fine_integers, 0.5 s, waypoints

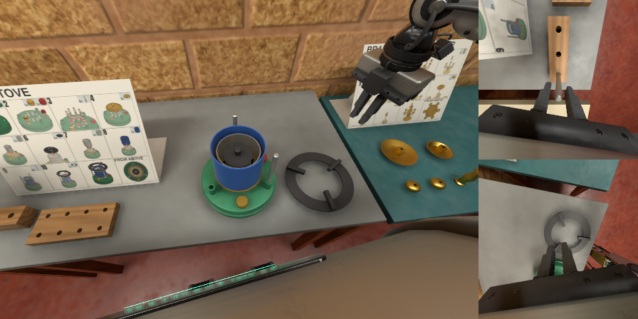R 357 -368 232, 0 0 -100, -96 -27 0, 14. L 416 640 134, 0 1 -100, -94 34 0, 28. Base. Head -14 55. Camera 110 -17 521, 55 -14 -82, -24 -97 0
35719,-36760,23153,-25056,18939,-49,1412,41587,64033,13368,-17963,25717,124,2799,0,0,0,-2420,9672

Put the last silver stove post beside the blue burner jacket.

35715,-36759,23155,-25056,18939,-49,1412,41574,63986,15359,-17966,25713,126,599,-5,0,-1,-2416,9672
